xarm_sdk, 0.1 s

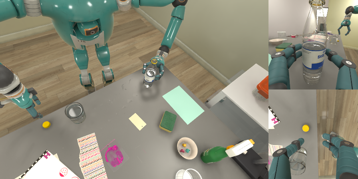R 559 -279 106, 0 -1 -100, -96 -29 1, 50, tips 0 -34 146, 12 33 147, -12 34 147. L 484 294 92, 72 -70 1, -70 -72 1, 61, tips 0 41 146, 12 -38 147, -12 -38 147. Camera 910 -1 690, -49 24 -84, 31 95 9
right.set_servo_cartesian([558.6, -278.7, 106.2, 179.6, -0.4, -72.9])
right.set_gripper_position(339)
right.move_thumb(0.0, -34.0, 145.7)
right.move_index(11.5, 33.2, 146.7)
right.move_middle(-11.5, 33.5, 146.9)
left.set_servo_cartesian([483.9, 294.1, 92.1, 27.7, -89.2, 108.2])
left.set_gripper_position(413)
left.move_thumb(0.0, 40.8, 145.9)
left.move_index(11.5, -37.6, 147.0)
left.move_middle(-11.5, -37.8, 147.0)

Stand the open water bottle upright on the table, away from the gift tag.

right.set_servo_cartesian([558.5, -278.7, 106.4, 179.6, -0.4, -72.9])
right.set_gripper_position(340)
right.move_thumb(0.0, -34.1, 145.6)
right.move_index(11.5, 33.3, 146.6)
right.move_middle(-11.5, 34.2, 146.9)
left.set_servo_cartesian([483.8, 294.2, 91.8, 27.1, -89.2, 108.8])
left.set_gripper_position(654)
left.move_thumb(0.0, 57.6, 145.4)
left.move_index(11.5, -55.8, 147.0)
left.move_middle(-11.5, -55.5, 146.9)
